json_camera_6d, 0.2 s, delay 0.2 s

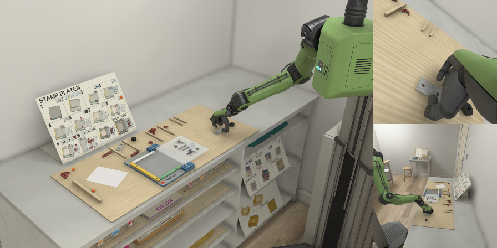R 162 29 2103, -2 86 50, -66 -39 64, 20, tips 17 23 107, 17 71 108, 6 44 74, -10 40 66. Base. Camera 1067, 2 -87 -49
{"arm": {"position": [0.162, 0.029, 2.103], "rotation": [-0.751, 0.320, -0.578, -0.660, -0.388, 0.643], "gripper": 0.020, "thumb": [0.017, 0.023, 0.107], "index": [0.017, 0.071, 0.108], "middle": [0.006, 0.044, 0.074], "ring": [-0.010, 0.040, 0.066]}, "base": [0.000, 0.000, 0.000]}

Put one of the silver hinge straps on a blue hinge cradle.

{"arm": {"position": [0.162, 0.041, 2.109], "rotation": [-0.750, 0.313, -0.582, -0.661, -0.378, 0.648], "gripper": 0.020, "thumb": [0.017, 0.022, 0.107], "index": [0.017, 0.071, 0.108], "middle": [0.006, 0.044, 0.074], "ring": [-0.010, 0.040, 0.066]}, "base": [0.000, 0.000, 0.001]}
